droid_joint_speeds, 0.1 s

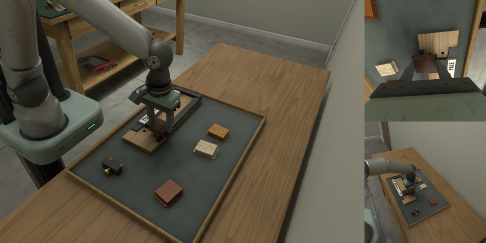R joints -1 15 18 110 -5 55 -69, 473 125 72, 0 0 -100, -100 1 0, 55. Torso joints 421. Camera 815 -337 578, -38 66 -65, 85 52 3

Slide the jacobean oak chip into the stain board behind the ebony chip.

[0.25, -0.32, -0.07, 0.41, 0.14, -0.13, -0.40, 0.59, 0.000]
